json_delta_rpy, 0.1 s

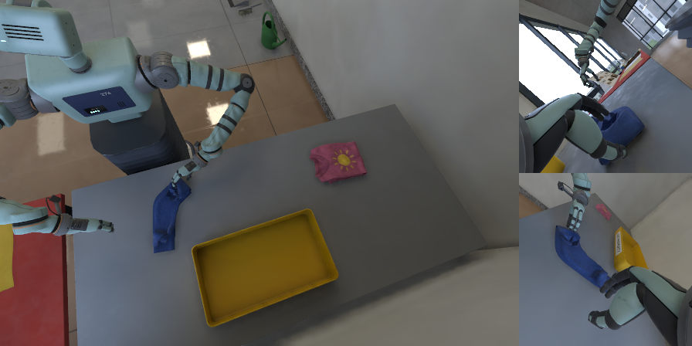R 513 -106 133, 0 1 -100, 34 94 1, 34, tips 12 16 104, 18 62 105, 4 63 105. L 379 167 39, 22 -47 -86, -37 77 -51, 55, tips 13 -6 105, 18 -73 106, 3 -73 105. Base. Camera 811 331 998, -36 16 -92, 31 95 4

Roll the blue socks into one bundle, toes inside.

{"left": {"position": {"x": 0.5, "y": -0.7, "z": -3.8}, "grip": 0.61, "thumb": {"thumb_x": 0.0, "thumb_y": 4.2, "thumb_z": -0.1}, "index": {"index_x": 0.0, "index_y": -2.1, "index_z": 0.0}, "middle": {"middle_x": 0.0, "middle_y": -1.1, "middle_z": 0.0}}}
